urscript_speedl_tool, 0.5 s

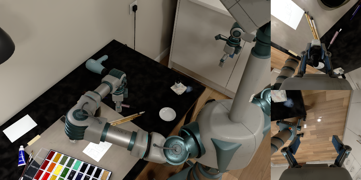R 516 993 1033, 0 100 -1, 70 1 71, 96. L -81 1054 764, -1 100 -1, -1 1 100, 28. Camera 1197, 0 77 64, 100 0 0

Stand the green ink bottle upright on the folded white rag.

speedl(in_tool([0.000, 0.001, 0.001, 0.00, 0.00, 0.00]), a=5) # right
rq_move(0) # right
speedl(in_tool([-0.198, 0.114, 0.003, -0.01, -0.01, 0.44]), a=5) # left
rq_move(215) # left
